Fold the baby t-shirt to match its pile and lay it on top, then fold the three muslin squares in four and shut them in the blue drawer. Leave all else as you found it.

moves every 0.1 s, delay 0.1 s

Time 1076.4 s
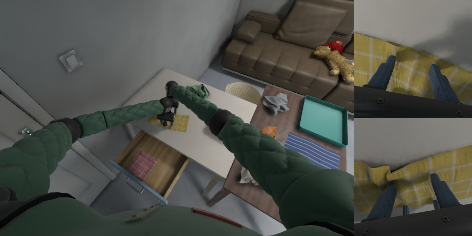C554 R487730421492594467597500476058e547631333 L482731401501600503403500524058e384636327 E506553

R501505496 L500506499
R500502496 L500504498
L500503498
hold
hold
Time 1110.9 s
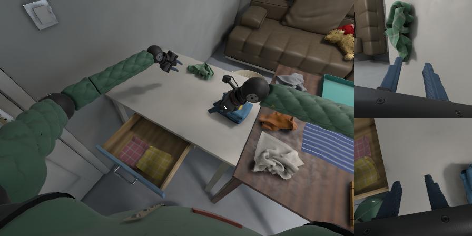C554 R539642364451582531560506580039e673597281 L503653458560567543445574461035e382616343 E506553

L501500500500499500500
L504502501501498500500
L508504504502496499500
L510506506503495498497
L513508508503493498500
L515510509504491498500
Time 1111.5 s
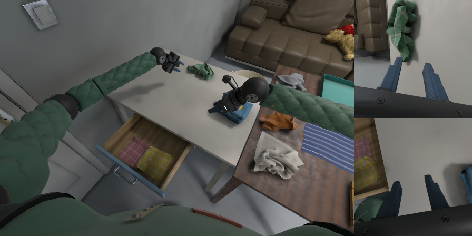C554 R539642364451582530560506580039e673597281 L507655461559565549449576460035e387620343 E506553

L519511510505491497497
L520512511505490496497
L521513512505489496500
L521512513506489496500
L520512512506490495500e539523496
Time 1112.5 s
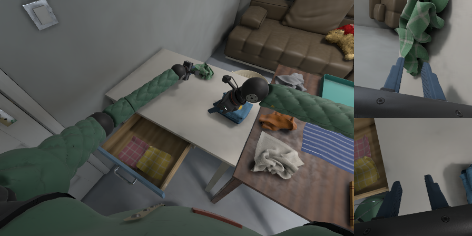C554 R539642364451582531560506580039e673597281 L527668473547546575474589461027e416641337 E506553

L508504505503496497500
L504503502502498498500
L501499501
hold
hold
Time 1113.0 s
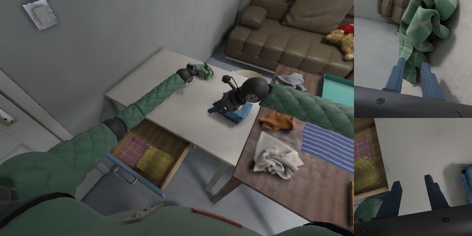C554 R539642364451582531560506580039e672597281 L531672476544541580480591464026e426646334 E506553

hold
L501498501
L502498504
L503498507
L504499509
L505498509
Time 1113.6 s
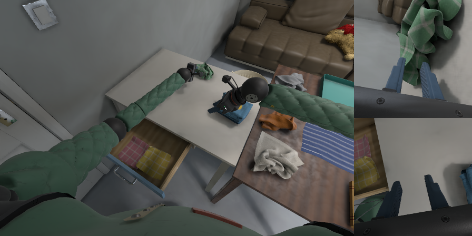C554 R539642364451582531560506580039e673597281 L532672478544541580480591464026e428645335 E506553

L505499509
L504498508
L504498508e515489511
L504498507e515489511
L504498506e515489510
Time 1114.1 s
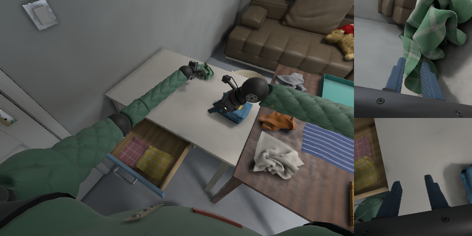C554 R539642364451582531560506580039e672597281 L535672483544541580480591464026e433641339 E506553

L504497507e516488510
L504496508e517488510
L504496507e517488510
L504496507e516487510
L503496505e515488509
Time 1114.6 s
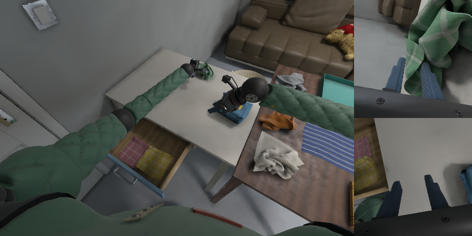C554 R539642364451582531560506580039e672597281 L538671488544541580480591464026e438637343 E506553

L502496503e513490508
Le511493506
hold
hold
L499498499
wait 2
L499500497501499500500
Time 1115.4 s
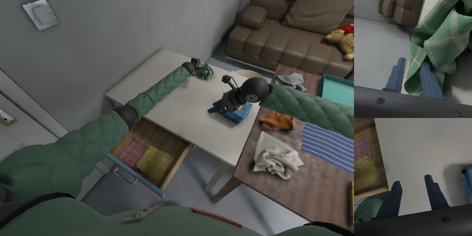C554 R539642364451582530560506580039e672597281 L538670490544541580480591464026e439636343 E506553

L498501496502499499500
L498502496502500499500
L499501499502500499500
L501501502503500498500
L503502504
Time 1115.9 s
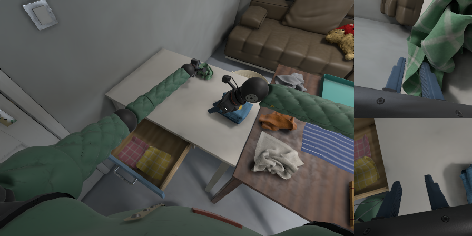C554 R539642364451582531560506580039e672597281 L538672489544538581482592467026e441639341 E506553

L504502505
L505500505
L504500505
L503500506
L503500505
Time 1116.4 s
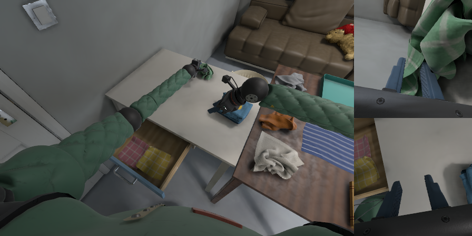C554 R539642364451582531560506580039e672597281 L540673493544536582483593468026e446636343 E506553

L503500504
L503499502
L501498501
hold
hold
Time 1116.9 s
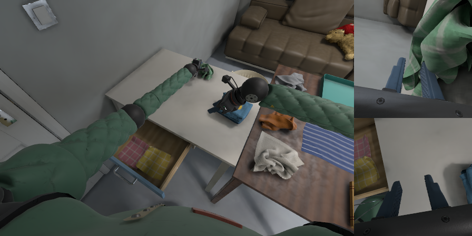C554 R539642364451582531560506580039e672597281 L542674495544536582483593468026e449634344 E506553

hold
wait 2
L500497498
L500495499
L500493499
L500493500
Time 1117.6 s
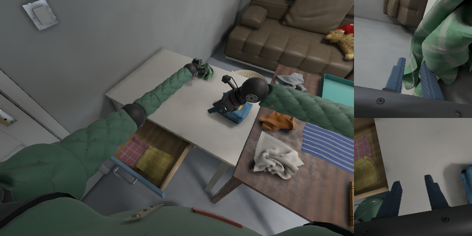C554 R539642364451582531560506580039e672597281 L542673495544536582483593468026e448633345 E506553

L501496500
L502498502
L502501503
L503501504
L504501504
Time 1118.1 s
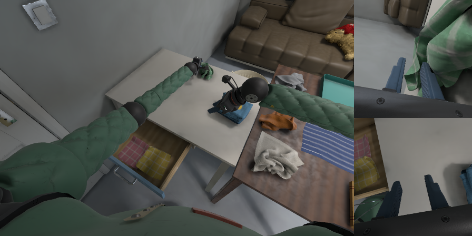C554 R539642364451582531560506580039e672597281 L543672497544536582483593468026e450632346 E506553

L504500504
L502500502
L501500500
L501499498
hold
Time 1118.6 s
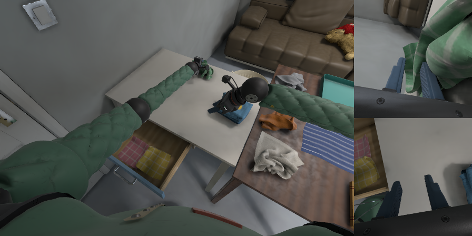C554 R539642364451582531560506580039e672597281 L544674500544536582483593468026e455628348 E506553

hold
hold
hold
hold
hold
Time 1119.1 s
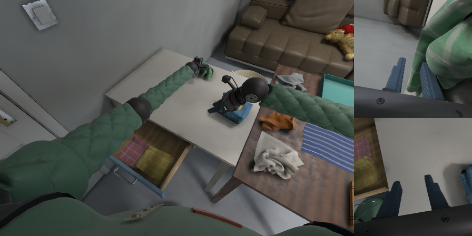C554 R539642364451582531560506580039e672597281 L544674500544536582483593468026e455628348 E506553

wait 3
L498497495
L497495493e501494504
L495494490
L493492488
L492492486
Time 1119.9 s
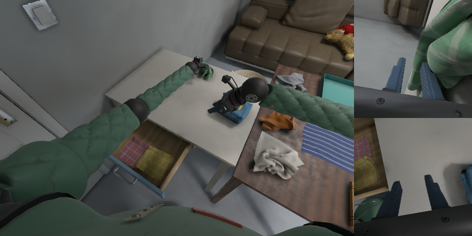C554 R538642364451582531560506580039e672597281 L543672497544536582483593468026e449631346 E506553

L491489485500501500503
L489490483
L487487481498502501504
L484486478496504503500
L481485476494506504500e457484511
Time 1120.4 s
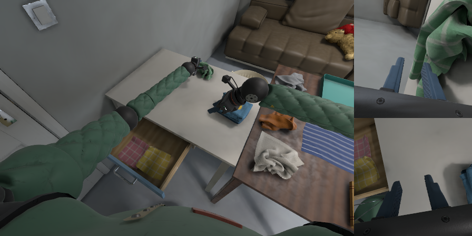C554 R539642364451582530560506580039e672597281 L538668490545538581481593467030e438636343 E506553

L480485474493508505500
L480484473493509505504
L482485475493509504500
L484487478493508504500
L487489483494506503500
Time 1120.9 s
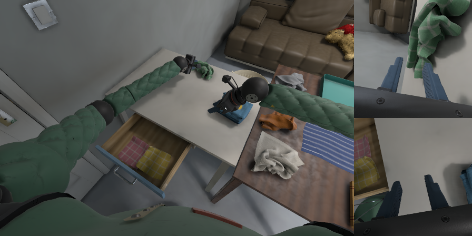C554 R539642364451582530560506580039e673597281 L529661477551550570469586460034e414629346 E506553

L492493488496505502500
L495496494
L497497498
hold
hold
